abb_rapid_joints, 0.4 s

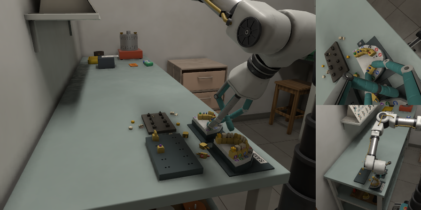R joints 94 -3 -116 100 -96 100 169, 370 -14 50, 21 -56 -80, -35 73 -60, 42, tips 0 53 154, 13 7 201, -12 7 200. Torso joints 403. Base. Camera 606 518 311, -15 -92 -36, -99 16 -1
MoveAbsJ [93.9,-3.1,-116.1,99.8,-96.5,100.1,168.8], vmax, fine, tool0;
g_MoveTo 42.0;
Set_thumb [0.0,53.3,154.0];
Set_index [12.7,7.2,200.6];
Set_middle [-12.4,7.0,199.9];
Set_torso [403.0];
Set_base [0.0,0.0,0.0];

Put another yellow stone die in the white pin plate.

g_MoveTo 45.3;
Set_thumb [0.0,53.8,153.6];
Set_index [15.3,8.7,200.1];
Set_middle [-15.4,9.0,199.9];
Set_base [0.0,-0.1,0.0];
